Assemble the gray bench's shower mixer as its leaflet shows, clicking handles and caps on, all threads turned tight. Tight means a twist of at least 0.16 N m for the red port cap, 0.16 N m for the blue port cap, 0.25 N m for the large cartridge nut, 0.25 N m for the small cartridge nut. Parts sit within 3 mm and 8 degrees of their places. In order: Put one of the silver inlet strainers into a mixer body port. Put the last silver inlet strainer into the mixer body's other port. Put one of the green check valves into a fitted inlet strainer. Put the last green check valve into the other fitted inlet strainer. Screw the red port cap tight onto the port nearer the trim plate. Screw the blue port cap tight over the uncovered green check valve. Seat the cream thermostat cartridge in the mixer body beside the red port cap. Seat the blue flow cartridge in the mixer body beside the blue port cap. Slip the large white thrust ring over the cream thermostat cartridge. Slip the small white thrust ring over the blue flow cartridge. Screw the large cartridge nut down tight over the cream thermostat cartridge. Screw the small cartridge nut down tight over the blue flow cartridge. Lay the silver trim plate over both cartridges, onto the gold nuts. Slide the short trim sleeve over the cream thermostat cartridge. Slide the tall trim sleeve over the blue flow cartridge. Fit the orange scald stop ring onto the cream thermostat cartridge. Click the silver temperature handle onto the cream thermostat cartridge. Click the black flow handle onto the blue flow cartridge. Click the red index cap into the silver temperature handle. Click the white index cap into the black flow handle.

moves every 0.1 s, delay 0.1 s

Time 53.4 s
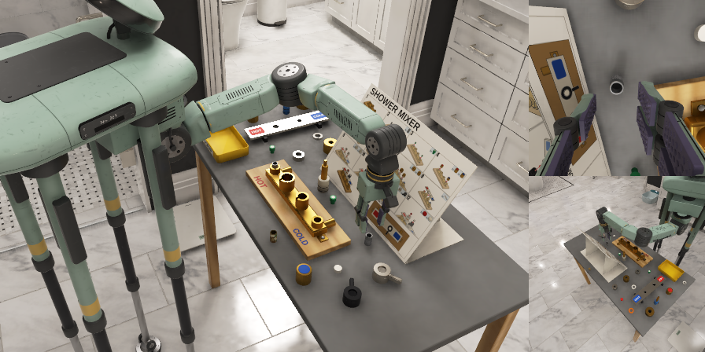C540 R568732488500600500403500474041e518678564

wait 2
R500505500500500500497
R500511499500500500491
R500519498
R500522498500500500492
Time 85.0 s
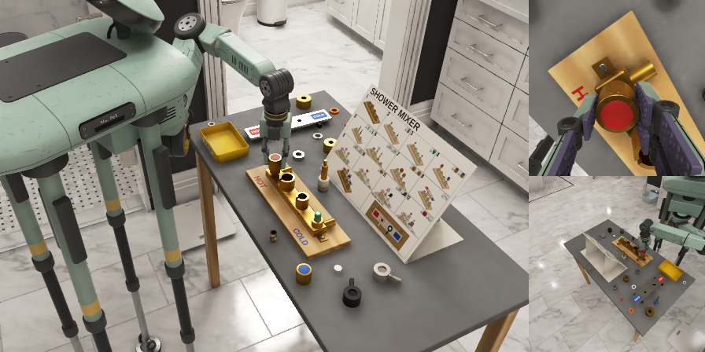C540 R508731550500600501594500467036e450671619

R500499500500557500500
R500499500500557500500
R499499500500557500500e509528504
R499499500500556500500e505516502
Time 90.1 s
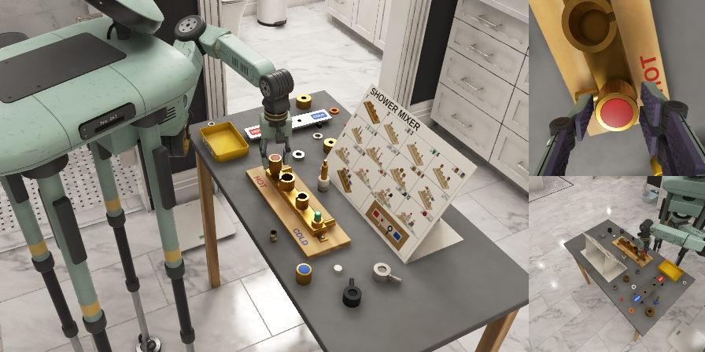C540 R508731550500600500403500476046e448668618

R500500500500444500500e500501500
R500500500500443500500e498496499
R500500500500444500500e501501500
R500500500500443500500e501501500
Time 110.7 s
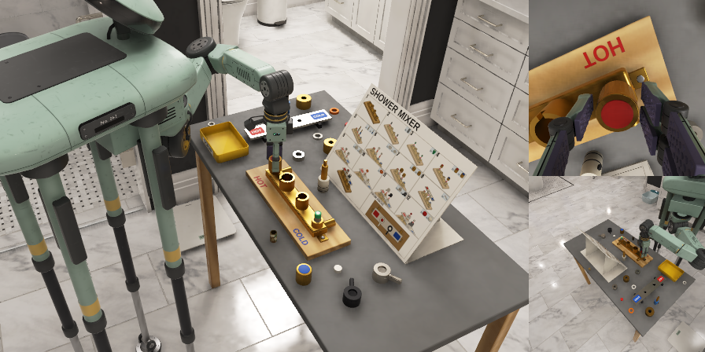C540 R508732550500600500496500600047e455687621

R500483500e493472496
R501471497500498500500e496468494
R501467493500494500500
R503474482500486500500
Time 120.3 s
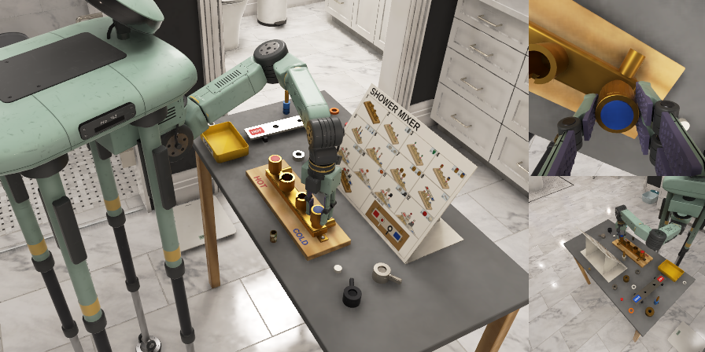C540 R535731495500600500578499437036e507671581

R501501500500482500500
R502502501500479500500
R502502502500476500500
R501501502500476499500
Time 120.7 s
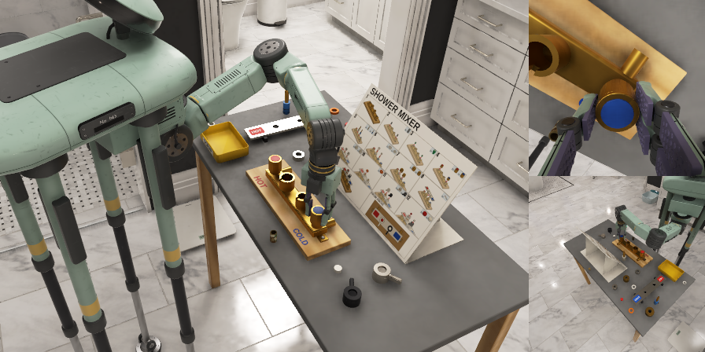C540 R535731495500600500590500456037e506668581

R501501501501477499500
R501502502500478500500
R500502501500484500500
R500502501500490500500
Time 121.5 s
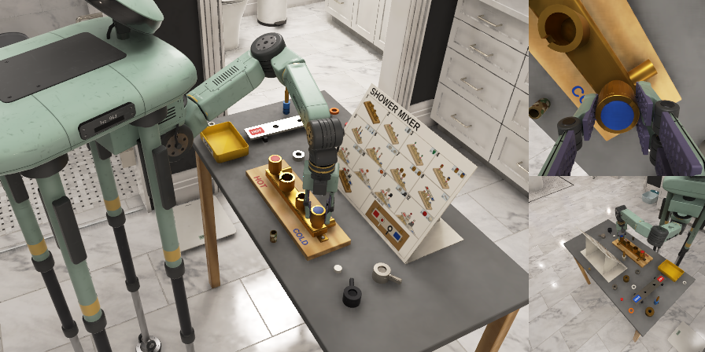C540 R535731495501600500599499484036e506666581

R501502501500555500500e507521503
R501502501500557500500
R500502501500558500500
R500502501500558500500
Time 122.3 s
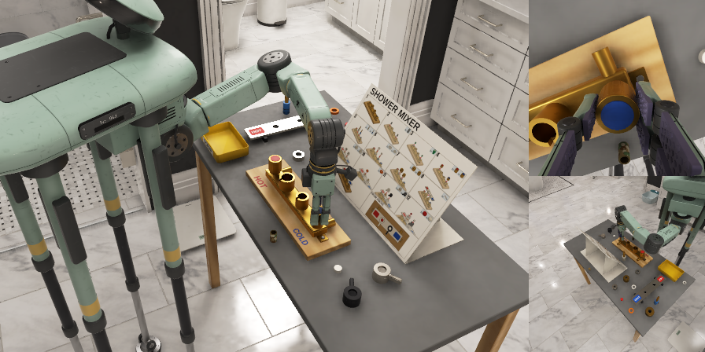C540 R535731495500600499484499401036e510680582

R500502501500557500500e504516499
R500502501500557500500
R500502501500557500500
R500502501500558500500e500499499
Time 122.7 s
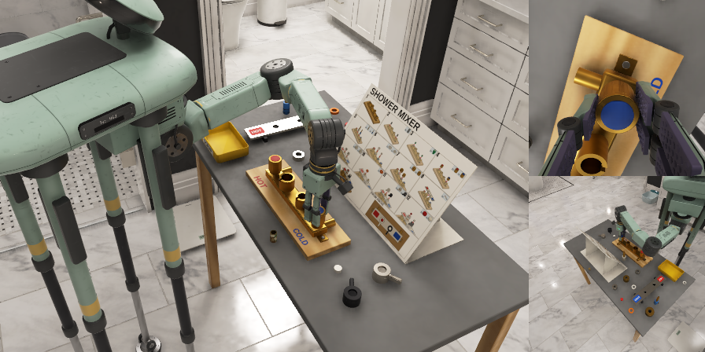C540 R535732495500600499424499435036e511684582

R500502501500558500500
R500502501500557499500
R500502501500558499500e499496500
R500502501500557499500
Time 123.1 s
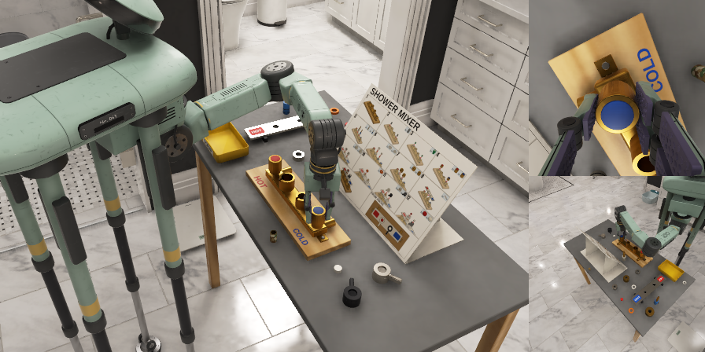C540 R535732495499600499402499520036e511685581

R500502501500557499500
R500502502500557499500e500504501
R500502501500557499500e498493501
R500502501500557499500
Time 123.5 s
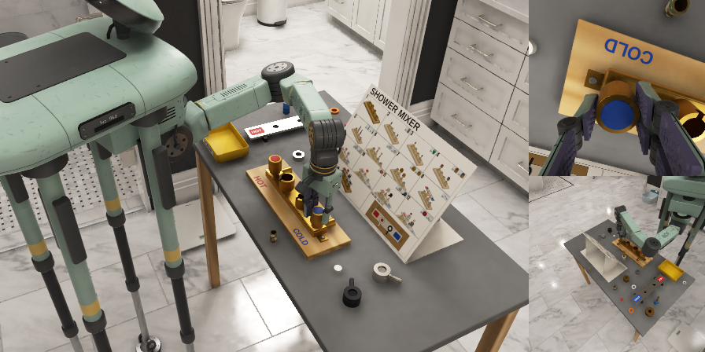C540 R535732495499600500447499585036e511684581

R500502501500556499500
R500502501500557500500e499500502
R500502501500558500500e498494501
R501502501500557500500
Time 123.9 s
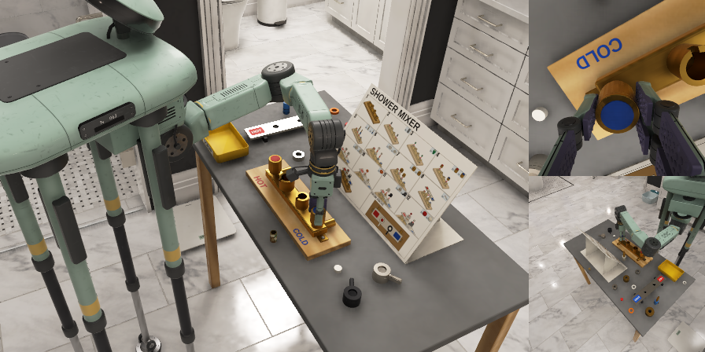C540 R535732495500600500523500597036e511684581

R501502501500557500500
R501501501500553500500
R501501501500535500500
R501501501500515500500
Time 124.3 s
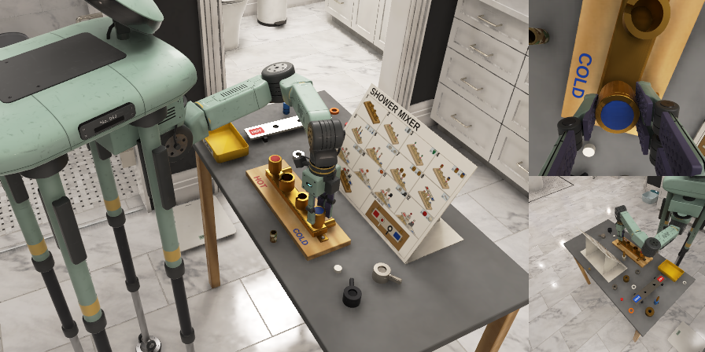C540 R535732495500600501584500554036e512687581

hold
hold
R500500500
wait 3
R500500500500500500510
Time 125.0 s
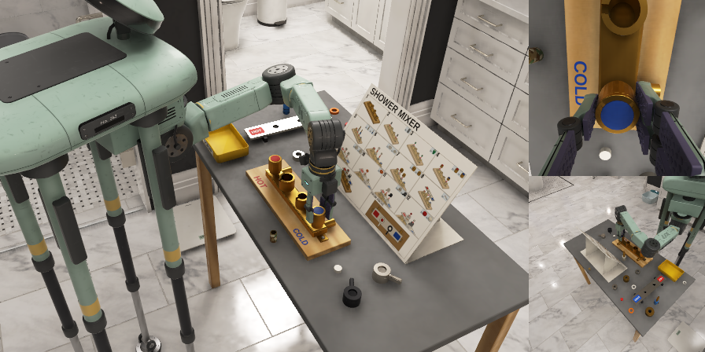C540 R535732495500600501587500549036e512687581

hold
hold
R500500500
R500500500500498500500
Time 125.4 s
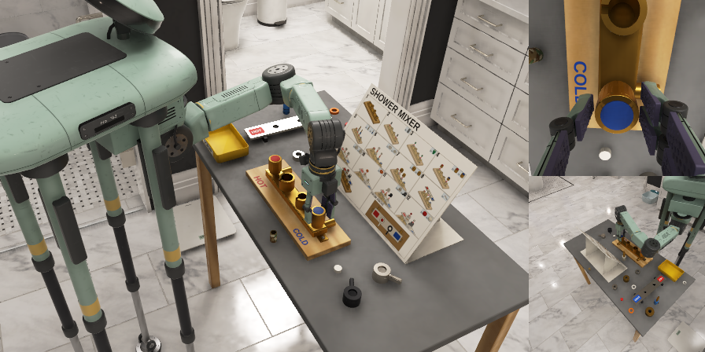C540 R535732495500600501587500549046e512687581

R500501500500482500500
R500501501500461500500
R500501501500447500500
R501500501500444500500
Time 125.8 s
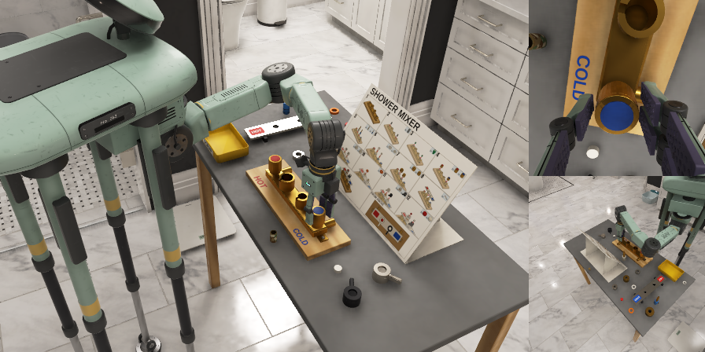C540 R535732495500600501572500570046e512686581

R501500500500442500500
R500500500500442500500
R500500500499443500500
R500500500499443500500
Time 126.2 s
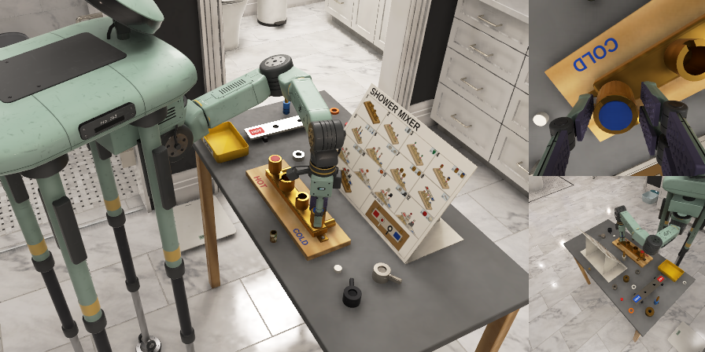C540 R535732495500600501500499600046e510680581

R500500500500443500500
R500500500500443500500
R500500500500443500500
R500500500500442500500
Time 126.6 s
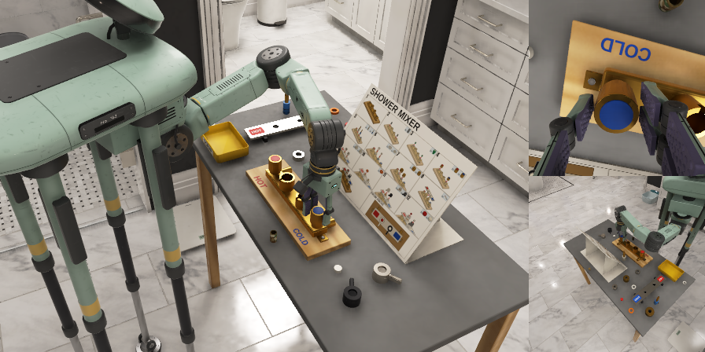C540 R535732495500600500422500562046e508672581

R500500500500443500500e497492500
R500500500500443500500e500501501
R500500500499444500500
R500500500500442500500e499500502
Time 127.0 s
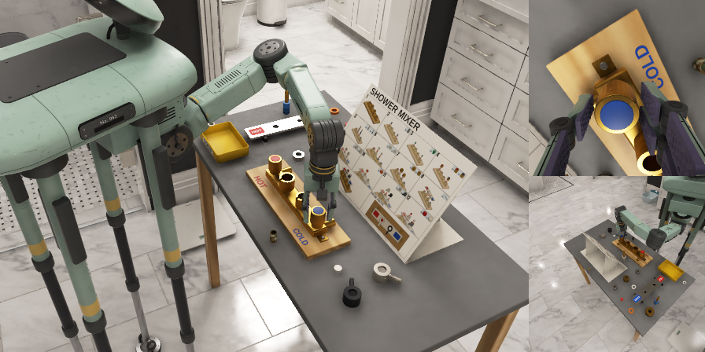C540 R535732495500600500400500497046e507670581

R500500500500443500500e500501501
R500500500500443500500e501502500
R500500500500443500500e500502501
R500500500500443500500
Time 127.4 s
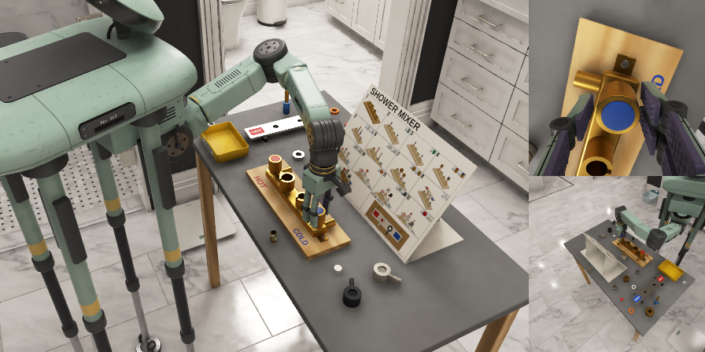C540 R535732495500600500441500419046e507670582

R500500500500444500500e500501500
R500499500500445500500e501502500
R500500500500462500500
R500500500500482500500
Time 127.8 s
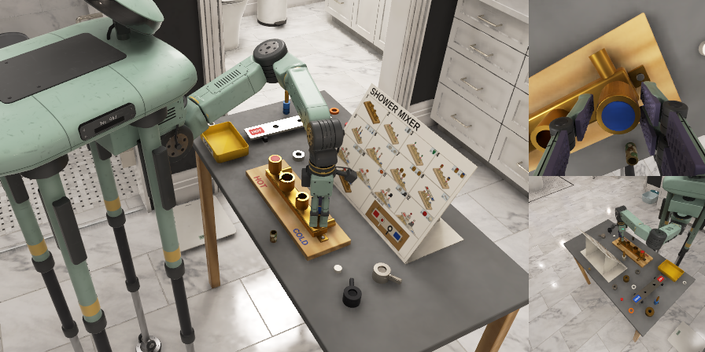C540 R535732495500600500514500401046e507669581

hold
R500500500500500500460
R500500500500500500460
R500500500500500500460
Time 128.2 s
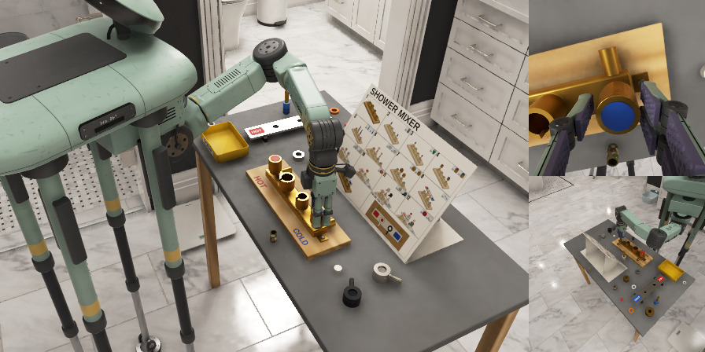C540 R535732495500600500521500402046e507669581

R500500500500500500460
hold
hold
R500500501500502500500
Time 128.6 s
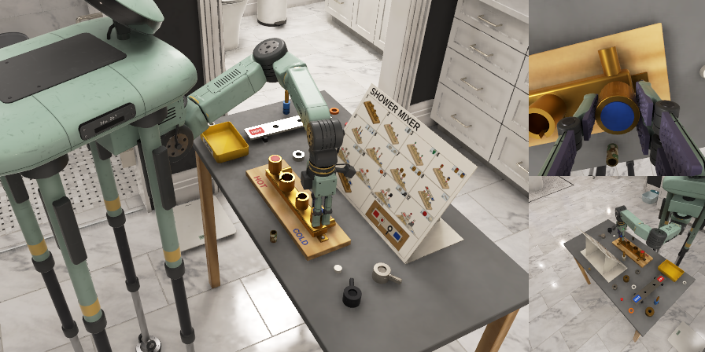C540 R535732495501600500522500402037e507669581

R500500501500519500500
R500500500500540500500
R500500500500554500500
R500500501500558500500
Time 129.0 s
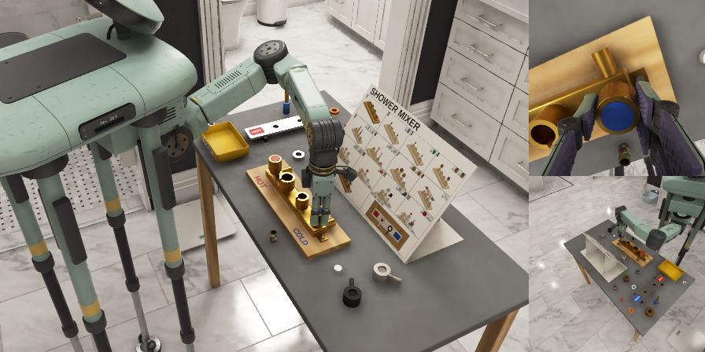C540 R535732495500600500496500400036e507671582

R500500501500558500500
R500500501500559500500
R500500501500558500500e505519501
R500500501500557500500
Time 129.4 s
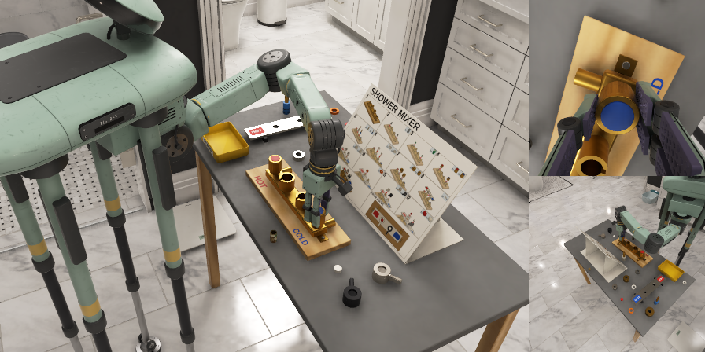C540 R535732495500600499424499435036e509678582

R500500501500557500500
R500500501500557500500
R500500501500558500500e502507499
R500500502500559499500e499499501
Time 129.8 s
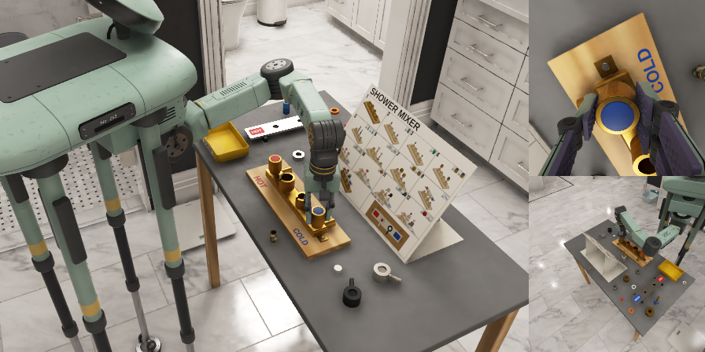C540 R535732495499600500401499510036e511684581

R500500502500559499500
R500500502500558500500
R500500502500557500500e499496500
R500500502500558499500e498492500
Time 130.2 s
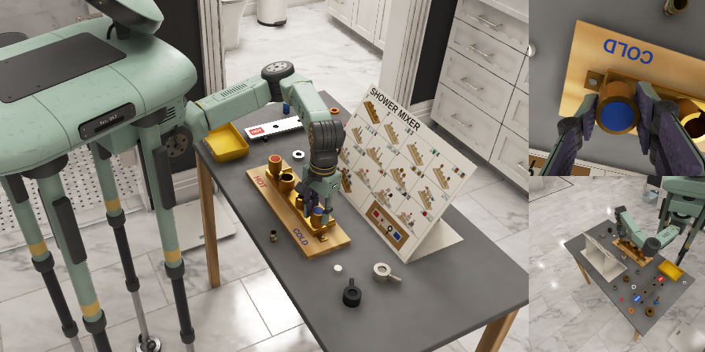C540 R535732495499600500448500585036e512685581

R500500502500559499500
R500500502500558499500
R501500502500559499500e498496502
R501500501500558500500
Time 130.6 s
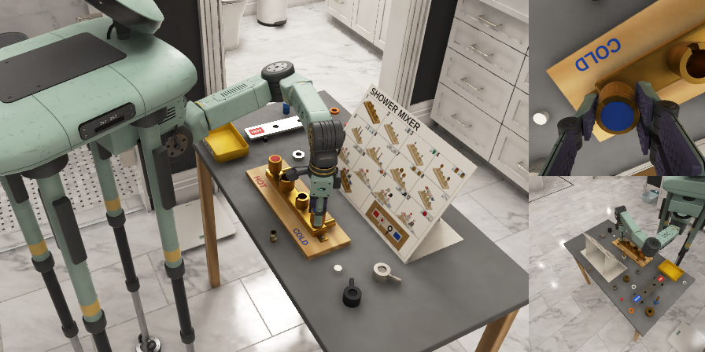C540 R535732495499600500518500598036e512686581

R501500501500558500500
R501500501500556499500
R501500501500540499500
R501500501500518500500
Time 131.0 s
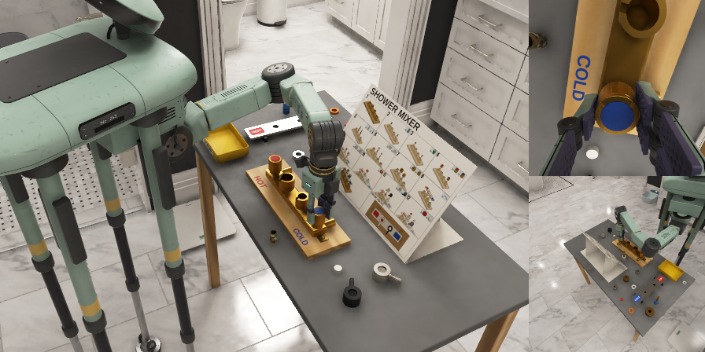C540 R535732495500600500583500555036e512687581

hold
hold
R500500500500500500500
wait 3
R500500500500500500510
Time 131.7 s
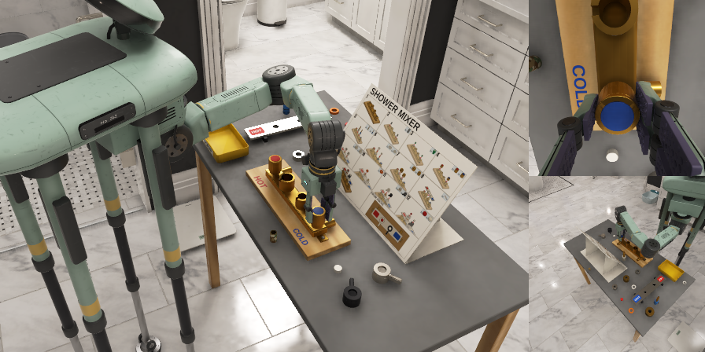C540 R535732495500600500591500541036e512688581

hold
hold
hold
hold
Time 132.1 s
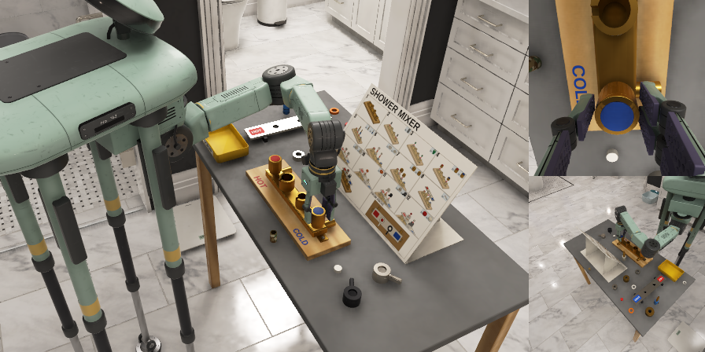C540 R535732495500600500591500541047e512688581

R500500500500485500500
R501500501500463500500
R501500501500448500500
R500500501500442500500
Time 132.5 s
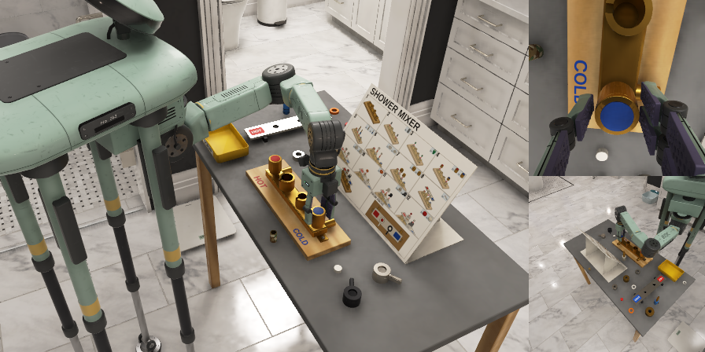C540 R535732495500600500573500568046e512685581

R500500500500442500500
R500500500500441500500
R500500500500442500500
R500500500500442500500
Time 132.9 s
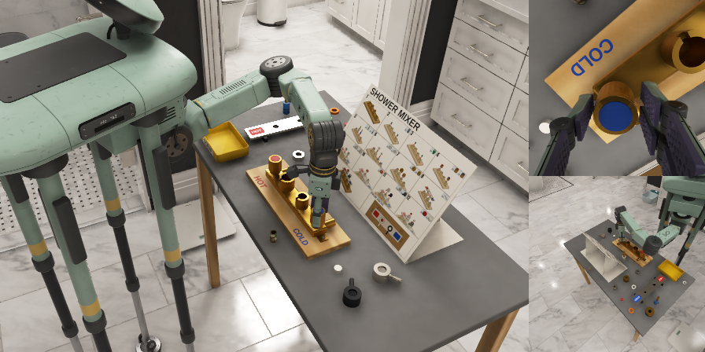C540 R535732495500600500501500600046e510679581

R500500500500441500500
R500499500500441500500
R500499500500443500500
R500500500499442500500
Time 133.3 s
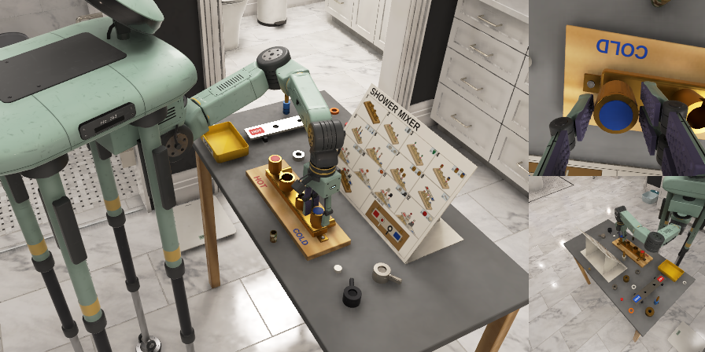C540 R535732495499600501435499576046e509674581

R500500500500442500500
R500500500500442500500e498496501
R500500500500441500500e500501501
R500500500500442500500e501505502
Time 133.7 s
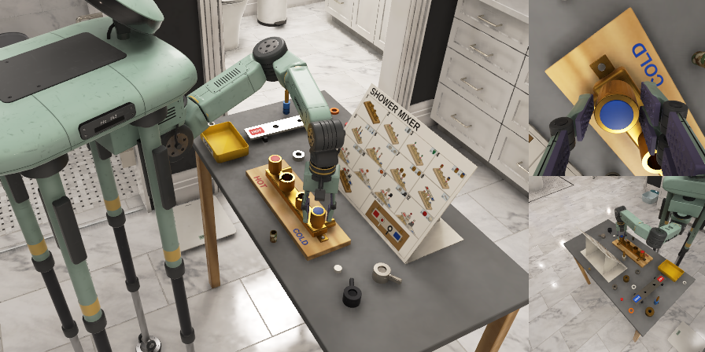C540 R535732495500600500400500505046e507668581

R500500500500442500500e500502501
R500500500500443500500
R500500500500442500500e500500501
R500499500500443500500e501501499
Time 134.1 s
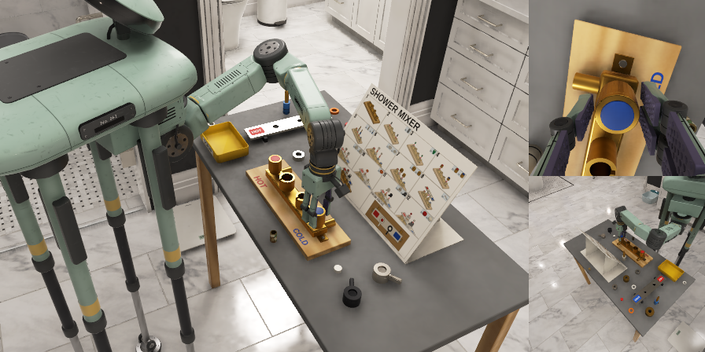C540 R535732495500600500436500423046e506669581

R500500500500442500500e501504501
R500501500500442500500e500502501
R500500500500456500500
R500500500500479500500
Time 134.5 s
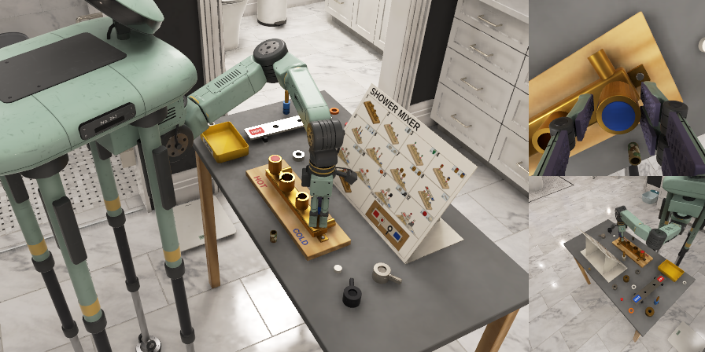C540 R535732495500600500511500401046e507669581

R500500500500494500500
R500500500500499500460
R500500500500500500460
R500500500500501500460
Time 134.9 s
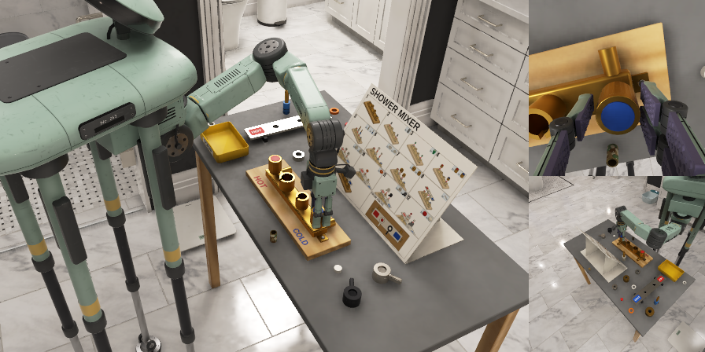C540 R535732495500600500522500402044e506669581

R500500500500501500460
hold
hold
hold
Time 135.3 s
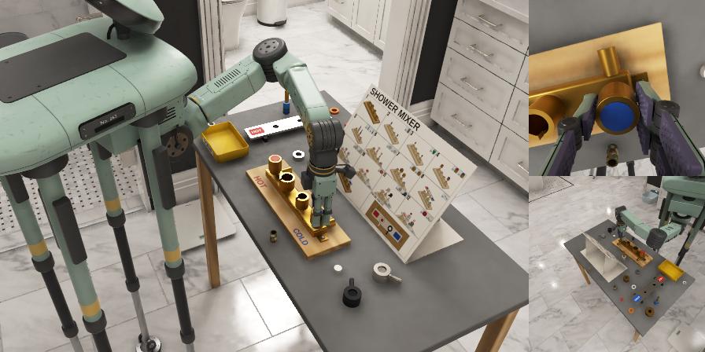C540 R535732495500600499521499402037e506669581

R500500501500514500500
R500500501500536500500
R500500501500553500500
R500500501500558500500
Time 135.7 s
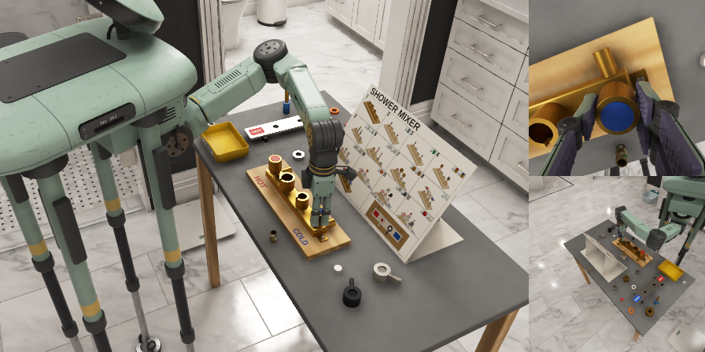C540 R535732495500600499489499401036e508673582

R500500501500558500500e506520501
R500500501500559500500
R500500501500558499500
R500500501500559499500
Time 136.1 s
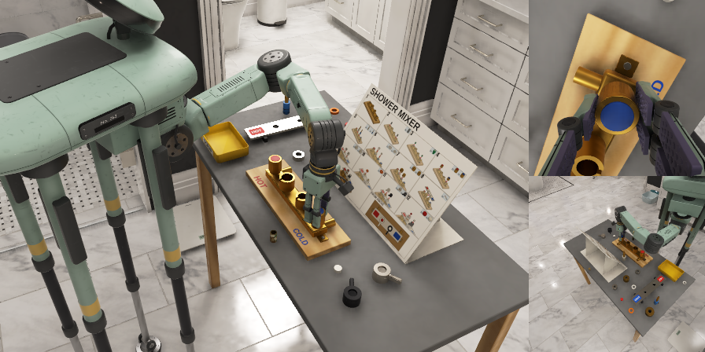C540 R535732495500600499428499431036e509678582

R500500501500559500500
R500500501501559500500
R500500501501558499500e504514498
R500500501500558499500e500501500
